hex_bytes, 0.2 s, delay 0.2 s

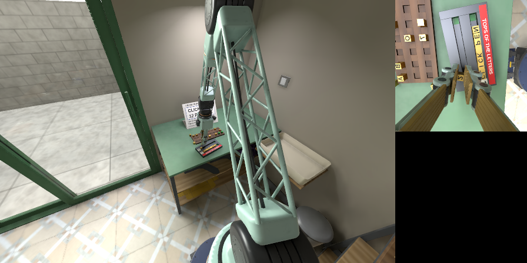R 49 725 751, 0 100 0, 27 0 -96, 13. Base. Camera 804, 0 64 77, 100 0 0

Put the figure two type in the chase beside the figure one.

7FA81585E80380270FFFF800800800
